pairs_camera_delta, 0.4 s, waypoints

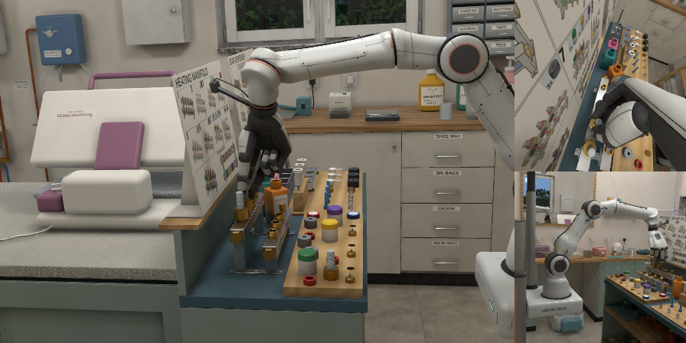R -29 37 1456, -27 96 -1, 33 10 94, 16, tips 20 48 177, 33 83 177, 9 87 178, -14 59 81, -31 59 73. Base. Camera 1435, -5 -97 -25

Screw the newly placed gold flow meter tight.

position x=-1 y=-2 z=+1 rotation rx=-1.9 ry=-34.7 rz=-8.7 grip=+1 thumb thumb_x=+0 thumb_y=+0 thumb_z=+0 index index_x=+0 index_y=+1 index_z=+0 middle middle_x=+0 middle_y=-1 middle_z=+0 ring ring_x=+0 ring_y=-2 ring_z=+7 little little_x=+1 little_y=-2 little_z=+7 | base forward=+0 left=+0 turn_left=+0.0
